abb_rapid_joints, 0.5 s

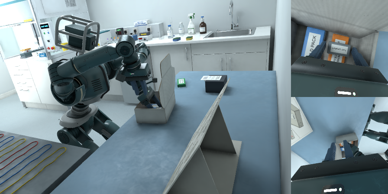R joints 130 42 -121 58 -46 100 -78, 528 -319 228, -1 31 -95, -100 -6 -1, 25. L joints 109 -7 -108 82 79 -74 96, 504 -106 40, 53 3 -85, 6 -100 0, 82. Torso joints 243. Base. Camera 898 -1090 546, -39 84 -37, 92 36 -15
T_ROB_R: MoveAbsJ [130.3,41.7,-120.9,58.2,-46.4,99.9,-78.1], vmax, fine, tool0;
T_ROB_R: g_MoveTo 25.4;
T_ROB_L: MoveAbsJ [109.3,-6.9,-107.8,82.4,79.3,-74.5,95.7], vmax, fine, tool0;
T_ROB_L: g_MoveTo 82.0;
Set_torso [242.8];
Set_base [0.0,0.0,0.0];

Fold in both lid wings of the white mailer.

T_ROB_R: MoveAbsJ [130.3,41.7,-120.9,58.3,-46.4,99.9,-78.1], vmax, fine, tool0;
T_ROB_L: MoveAbsJ [111.5,-6.2,-105.2,82.2,81.3,-76.7,93.8], vmax, fine, tool0;
T_ROB_L: g_MoveTo 82.1;
Set_base [0.0,0.1,0.0];
